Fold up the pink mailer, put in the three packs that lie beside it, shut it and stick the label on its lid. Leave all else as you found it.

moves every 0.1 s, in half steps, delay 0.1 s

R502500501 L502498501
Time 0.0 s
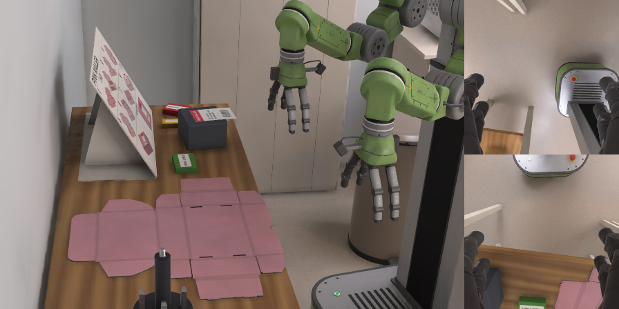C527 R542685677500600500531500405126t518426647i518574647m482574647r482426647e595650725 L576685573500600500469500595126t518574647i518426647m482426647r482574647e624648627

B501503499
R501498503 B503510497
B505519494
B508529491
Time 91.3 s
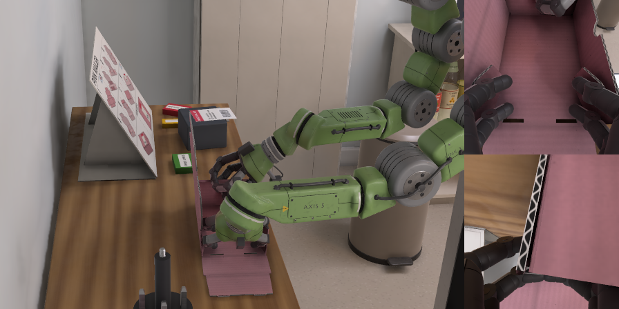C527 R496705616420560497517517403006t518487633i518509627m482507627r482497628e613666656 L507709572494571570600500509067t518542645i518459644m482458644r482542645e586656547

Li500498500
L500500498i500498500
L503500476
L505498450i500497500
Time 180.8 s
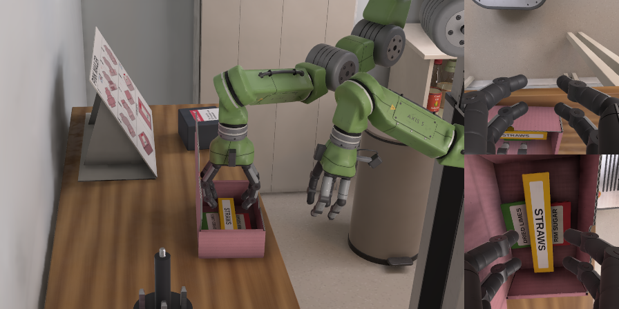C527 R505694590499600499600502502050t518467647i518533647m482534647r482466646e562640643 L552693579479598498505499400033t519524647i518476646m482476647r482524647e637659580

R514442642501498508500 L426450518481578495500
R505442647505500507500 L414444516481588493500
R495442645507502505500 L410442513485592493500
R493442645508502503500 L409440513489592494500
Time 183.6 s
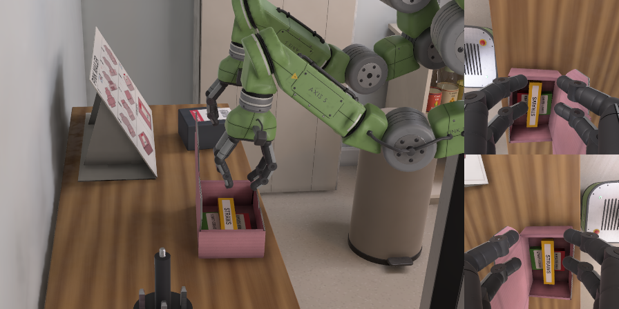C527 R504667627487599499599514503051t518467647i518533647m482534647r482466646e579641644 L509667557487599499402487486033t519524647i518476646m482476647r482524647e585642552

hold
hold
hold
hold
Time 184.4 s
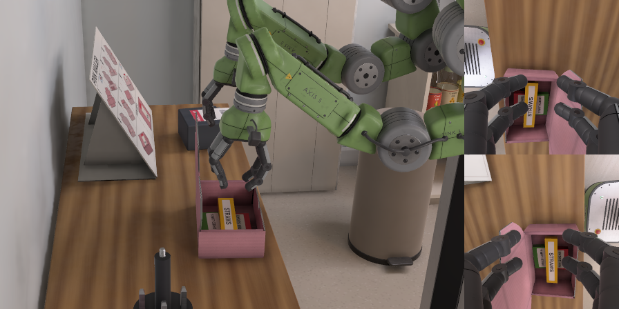C527 R501666625487599499599513504045t518470647i518531647m482531647r482469646e574640643 L505666556487599499402487486033t519524647i518476646m482476647r482524647e580641552

R433492488i500495500m500495500r500505500e438484485 L432490515e438478507
R451492491500498500500r500505500e457480490 L452492510e457480505
R479494494t500505499i500495499m500495499r500505499e475490494 L477492506
R498496498t500501500i500499500m500499500r500502500e494498499 Le492502501
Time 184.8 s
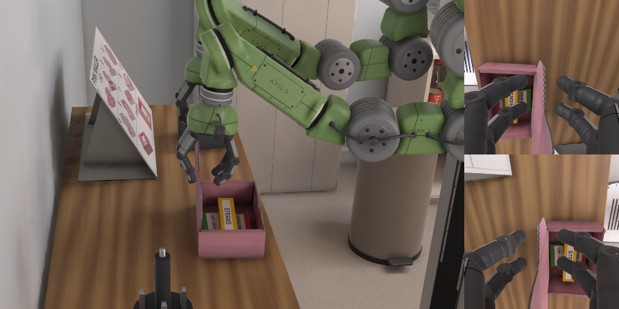C527 R486665622488599499599512507035t518475647i518525647m482526647r482474646e562636640 L491665559488599499402488487033t519524647i518476646m482476647r482524647e568636553

hold
R502496500
Rt500499500
hold
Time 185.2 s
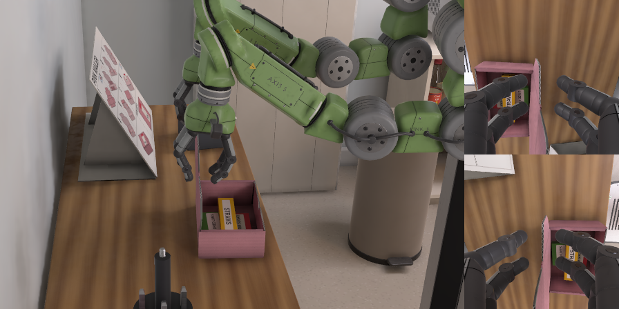C527 R486665622488599499599512507032t518476647i518524646m482524646r482476646e561635639 L490665559487599499402487487033t519524647i518476646m482476647r482524647e567637553

hold
hold
R504500499
hold
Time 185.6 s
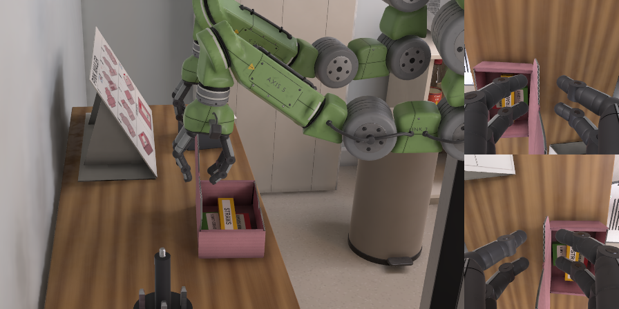C527 R485665622488599499599512507032t518476647i518524647m482524647r482476646e561635639 L490665559487599499402487487033t519524647i518476646m482476647r482524647e567637553

hold
hold
R504518499500500502500t500505500i500495500m500495500r500504500 L504520499500502500500t500495500i500504500m500505500r500495500e506508499
R506536499e514524502 L506538499500504502500e513518498
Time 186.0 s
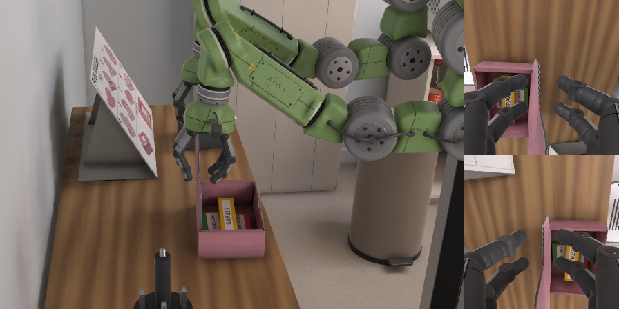C527 R486665622488599499599512507032t518476647i518524647m482524647r482476646e561636639 L490665559487599499402487487033t519524647i518476646m482476647r482524647e567637553

R506544499500498502500t500505500i500495500m500495500r500504500e514522502 L506544499t500495500i500504500m500505500r500495500e510512500
R502536498t500505500i500495500m500495500r500504500 L504538501t500495500i500504500m500505500r500495500
R502530500t500505500i500495500m500495500r500504500 L502532500t500495500i500504500m500505500r500495500
R502520500t500505500i500495500m500495500r500504500 L500520500t500495500i500504500m500505500r500495500
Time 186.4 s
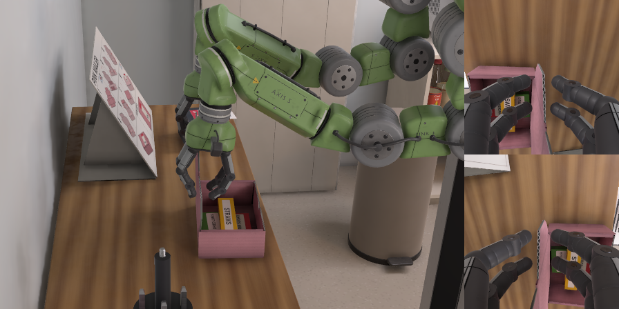C527 R486674621487599499599513508020t518483647i518518647m482518647r482481646e564641640 L491674559487599499402487489021t519518647i518481646m482482647r482518647e570640553

R502512500t500505500i500495500m500495500r500504500e500504500 L500510500t500495500i500504500m500505500r500495500e494518501
R502504500500502500500t500505500i500495500m500495500r500504500 L504504499500498500500t500495500i500504500m500505500r500495500
R506500501498512502500t500505500i500495500m500495500r500504500 L506500499502488500500t500495500i500504500m500505500r500495500
R510500500496524501500t500505500i500495500m500495500r500504500 L510498502504478501500t500495500i500504500m500506500r500495500
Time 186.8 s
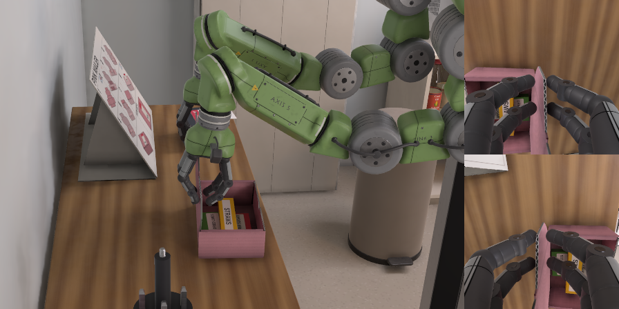C527 R486677621487599499599513506008t518489647i518512647m482513647r482485646e564642640 L491677559487599499402487487010t519511647i518485646m482487647r482513647e570643553

R514500498494540501500t500505500i500495500m500495500r500504500 L513500504504462501500t500495500i500504500m500506500r500495500
R516498499492556499500t500501500i500495500m500495500r500504500 L515498505506446501500t500497500i500504500m500503500r500494500
R519498495492566499500i500495500m500499500r500505500 L517498507510436502500t500500499i500504500m500500499
R519500493490572500500t500500499m500500499r500505500e516498501 L516500511510430502500t500501499i500504500
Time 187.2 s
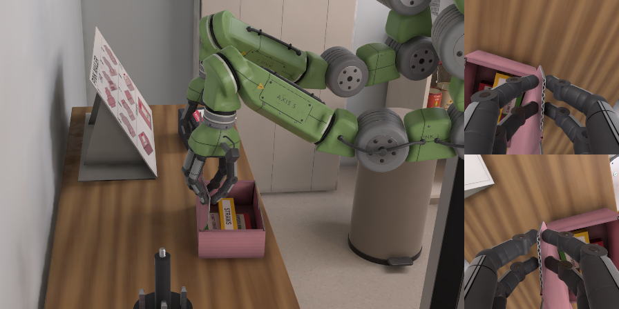C527 R489677621486599499595513472001t518490648i518507647m482510648r482490646e567641641 L493676559486599499411487456003t519509647i518489646m482490648r482507647e573642553

R520500489487576502500r500505500e518502501 L518500513510428502500i500504500e516496503
R520500487487576504500t500506498i500497499m500494498r500502499e520502501 L520500516511428504500i500504500e520502501
R522502488486574508500t500511496i500492496m500487496r500507497e528508503 L520502516513430508500t500494498i500502499m500505498r500496498e530506501
R527502486486572512500t500515493i500486492m500481492r500512493 L523504518514432515500t500490496i500507496m500511496r500489495
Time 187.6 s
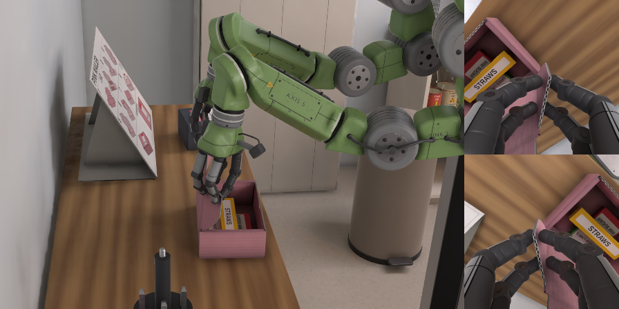C527 R493677619483599499566510425000t519488648i518504647m482511647r482494646e572641641 L496677562484599499446490416003t519513648i518494646m482488647r482506647e577641553

R529504485483568515500t500515493i500484491m500481491r500515492 L525506519513434519500t500486494i500512493m500517492r500483491
R529508485482564521500 L527506519514438523500i500513493m500517492r500482490
R531510487479558527500m500484492 L529510519515444529500r500482490
R533514487478548531500i500485492 L529514517516454533500r500482491
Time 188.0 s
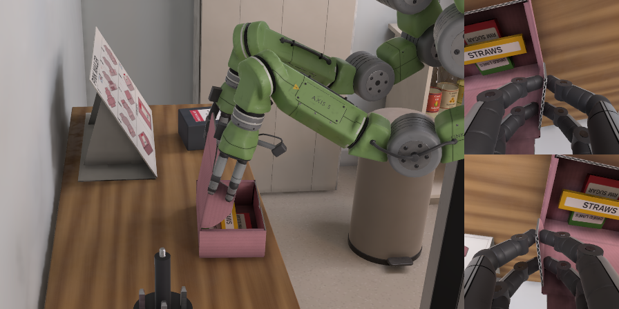C527 R498679616470595499521505402000t519490647i518504646m482508647r482494646e582644643 L501678565470595498491495400000t519509646i518495645m482491646r482505647e589644553

R532518489482534533500 L530518513514468537500
R532522493488520536500 L531522509510480538500i500513493m500515493
R531526495493508539500m500486493r500515492 L531526508503490539500
R533530500495502542500 L532528506501498543500
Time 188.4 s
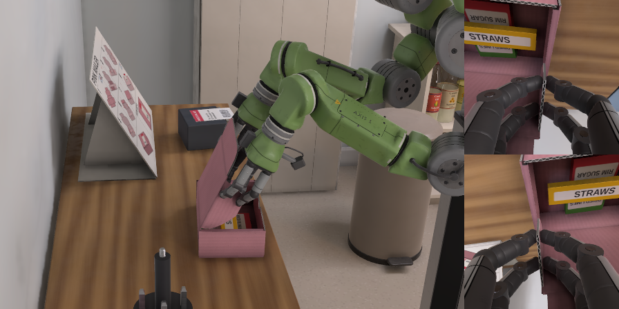C527 R504682615447585497498496400000t519491647i518504646m482507647r482493646e600651650 L507682567447585496513504401000t518509646i518495645m482492646r482505647e608652549

R531534499496500544500 L530532503498500544500
R528536501496500544500r500517491 L528534503499500542500
R524538500496500544500 L524536502499500542500
R520538500499500542500 L520536501499500542500
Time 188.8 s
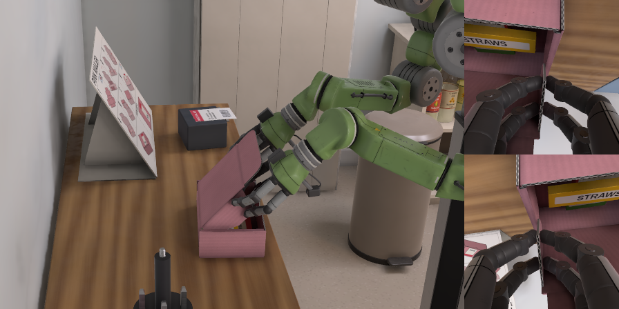C527 R509688615423564496499493400000t519491647i518504646m482507647r482493646e616655663 L512688568424564495512506401000t518509646i518495645m482492646r482505647e627656540

R516534499498498536500 L516532503500500536500
R510528500497498530500 L511526504499500528500
R506516499499500518500 L506516503501500516500
hold
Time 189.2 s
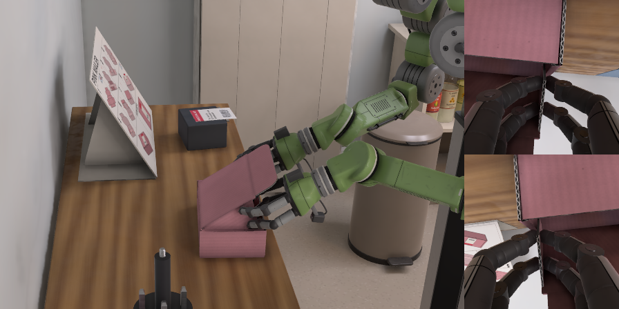C527 R512694616410544495502492400000t519491647i518504646m482507647r482493646e621657673 L515694568411544494510507401000t518509646i518495645m482492646r482505647e635658531

R500502498t500512495r500516492 Lt501491496r500481489
hold
Re504522501 Le502526498
Re504522501
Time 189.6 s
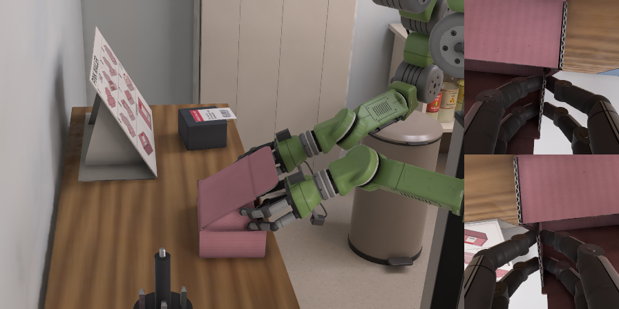C527 R512694616410543495502492400000t519491647i518504646m482507647r482493646e620658674 L515694568410543494510507401000t518509646i518495645m482492646r482505647e635658530

hold
hold
R498500498502498500500t500509496i500488494m500490495r500513494
R498498500506496499500t500503499i500496498m500497499r500504498
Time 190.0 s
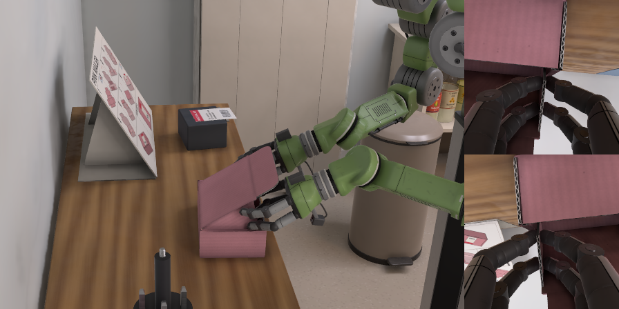C527 R512694615410543495502492400000t519491647i518504646m482507647r482493646e621660674 L515694568410543494510507401000t518509646i518495645m482492646r482505647e636661530

R502496498t500499500i500501500m500501500r500499500
R508492499t500499500i500501500m500501500r500499500
R520486500t500498500i500502500m500502500r500499500e500500520 Li499513494m499514494e500498502
R532480502i500502500m500503500r500499500e498500532 Le500496502
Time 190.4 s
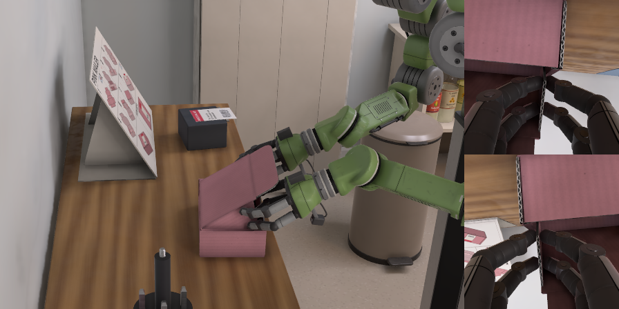C527 R513693616410544495503495400002t518488647i518506646m482508647r482490647e621659675 L515694568410543494510508401000t518509646i518495645m482492646r482505647e635661530

R541474509t500496499i500508500m500508500r500495499 L500502502500500500500
R543472522502500498500t500490498i500514500m500513499r500488499
R525478555504498490500t500489499i500514501m500512500r500488500 Li499513494m499515493r499480489
R502482582505498481500t500494500r500492501
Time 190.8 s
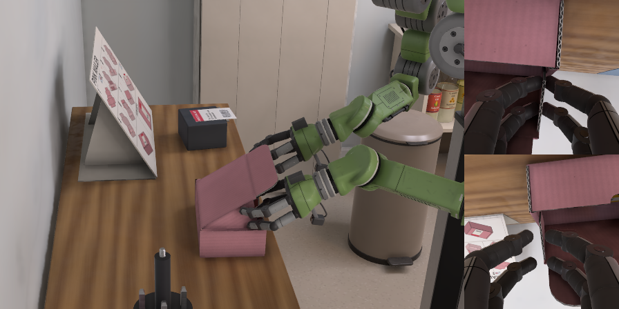C527 R522688619411545494504495400017t518481646i518514646m482516646r482483646e621656684 L515694568410543494510507401000t518509646i518495645m482491647r482505646e635661530

R480472566508500469500
R464460530507498459500i500503500r500499500
R454454510506496452500
R445460490505496448500 Lt501492497i499514493m499515493r499480489
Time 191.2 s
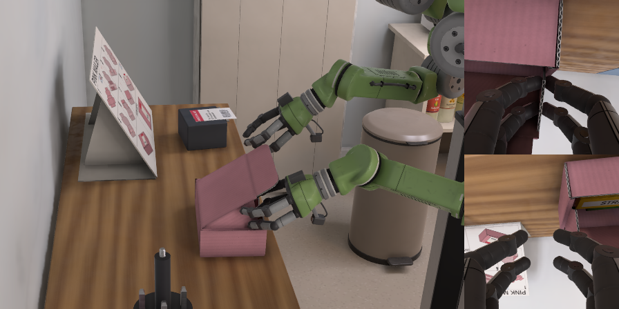C527 R517682631425566496504499400028t518477647i518522647m482522647r482478647e634651669 L515694568410543494510507401000t518508646i518494645m482491647r482505646e635661530

R435466468503496448500
R429468455503498446500 Li499513494m499515493r499480489
R434488438503498448500 Li499514493m499515493r499480489
R440518414503500448500
